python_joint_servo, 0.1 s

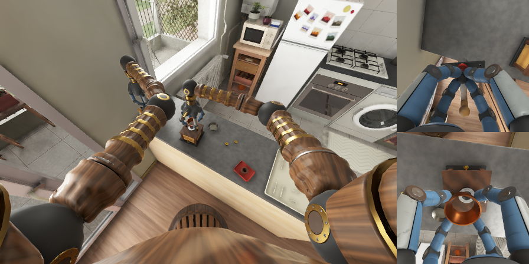R joints 18 66 -87 80 66 -89 44, 714 14 1110, -2 0 -100, 95 31 -2, 69, tips 0 -44 179, 44 0 179, 0 44 178, -45 0 179. L joints -21 71 78 60 -68 -90 83, 852 344 1171, 0 0 -100, 50 -86 0, 17, tips 0 17 178, 17 0 178, 0 -20 179, -19 0 179. Torso joints 634. Base. Camera 114 -2 1866, 56 -3 -83, -4 -100 0
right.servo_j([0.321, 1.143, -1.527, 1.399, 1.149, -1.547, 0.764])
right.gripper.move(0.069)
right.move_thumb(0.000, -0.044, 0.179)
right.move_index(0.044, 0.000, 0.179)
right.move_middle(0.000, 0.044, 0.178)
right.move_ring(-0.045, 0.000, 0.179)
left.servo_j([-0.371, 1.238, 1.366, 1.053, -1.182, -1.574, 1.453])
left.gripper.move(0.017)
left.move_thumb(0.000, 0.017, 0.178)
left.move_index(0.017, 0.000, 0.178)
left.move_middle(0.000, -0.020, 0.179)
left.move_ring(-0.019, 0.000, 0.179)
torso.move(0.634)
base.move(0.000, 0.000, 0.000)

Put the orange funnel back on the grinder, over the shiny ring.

right.servo_j([0.299, 1.141, -1.521, 1.366, 1.138, -1.528, 0.754])
right.gripper.move(0.054)
right.move_thumb(0.000, -0.036, 0.176)
right.move_index(0.032, 0.000, 0.174)
right.move_middle(0.000, 0.033, 0.175)
right.move_ring(-0.032, 0.000, 0.174)
left.servo_j([-0.372, 1.239, 1.365, 1.055, -1.184, -1.576, 1.452])
left.gripper.move(0.002)
left.move_thumb(-0.002, 0.006, 0.172)
left.move_index(0.001, -0.003, 0.168)
left.move_middle(-0.005, 0.015, 0.153)
left.move_ring(0.010, -0.010, 0.160)
